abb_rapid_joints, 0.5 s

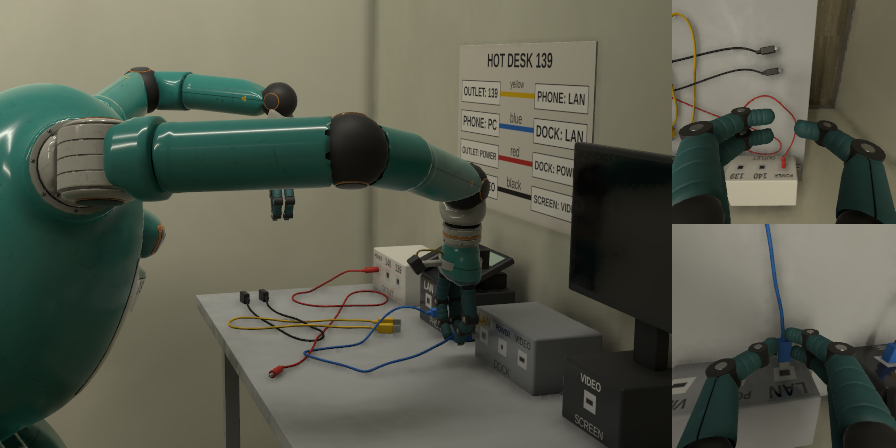R joints 111 53 -92 74 104 -69 -50, 618 -159 55, 3 13 -99, -2 99 13, 7, tips 0 -13 145, 12 8 146, -12 13 146. L joints 103 97 -74 112 -78 86 126, 457 359 159, 0 0 -100, 6 100 0, 19, tips 0 19 130, 12 -17 131, -12 -18 131. Torso joints 390. Base. Camera 22 -1517 471, 28 95 -17, 96 -28 0
T_ROB_R: MoveAbsJ [111.4,53.4,-91.8,73.7,104.5,-68.8,-49.5], vmax, fine, tool0;
T_ROB_R: g_MoveTo 7.2;
T_ROB_R: Set_thumb [0.0,-13.4,144.8];
T_ROB_R: Set_index [11.5,8.5,146.2];
T_ROB_R: Set_middle [-11.5,13.4,145.8];
T_ROB_L: MoveAbsJ [103.1,96.7,-73.6,111.7,-77.9,85.7,125.7], vmax, fine, tool0;
T_ROB_L: g_MoveTo 19.3;
T_ROB_L: Set_thumb [0.0,19.0,129.9];
T_ROB_L: Set_index [11.5,-17.1,130.9];
T_ROB_L: Set_middle [-11.5,-17.8,130.7];
Set_torso [390.0];
Set_base [0.0,0.0,0.0];

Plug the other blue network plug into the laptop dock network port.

T_ROB_R: MoveAbsJ [111.0,51.5,-91.1,69.0,105.5,-70.2,-52.3], vmax, fine, tool0;
T_ROB_R: g_MoveTo 0.0;
T_ROB_R: Set_thumb [0.0,11.0,131.4];
T_ROB_R: Set_index [11.5,-10.0,136.7];
T_ROB_R: Set_middle [-11.5,-6.1,136.8];
T_ROB_L: g_MoveTo 19.1;
T_ROB_L: Set_thumb [0.0,19.4,129.5];
T_ROB_L: Set_index [11.5,-17.0,131.0];
T_ROB_L: Set_middle [-11.5,-17.5,130.6];
Set_base [0.1,0.0,0.0];
